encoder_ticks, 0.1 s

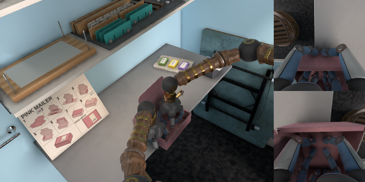R joints 26 78 -101 84 79 -78 -75, 730 -64 921, 0 0 -100, -71 70 0, 40, tips 0 -29 179, 29 0 179, 1 30 179, -30 0 179. L joints 34 77 -100 90 80 -74 -76, 716 93 923, 1 -13 -99, 68 73 -9, 27, tips 0 22 172, 20 2 171, -3 -25 173, -25 -3 173. Torso joints 416. Base. Camera 219 594 1940, 56 -48 -67, -73 -67 -13
2341,2941,902,3004,2950,1160,1193,40,0,-29,179,29,0,179,1,30,179,-30,0,179,2437,2922,909,3072,2960,1209,1186,27,0,22,172,20,2,171,-3,-25,173,-25,-3,173,416,0,0,2048

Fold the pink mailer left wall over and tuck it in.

2340,2933,896,2997,2946,1166,1192,42,0,-31,179,32,-1,181,-3,31,180,-29,0,179,2431,2926,908,3067,2956,1203,1193,10,0,19,171,12,1,166,-1,-13,167,-13,-1,167,416,0,0,2048
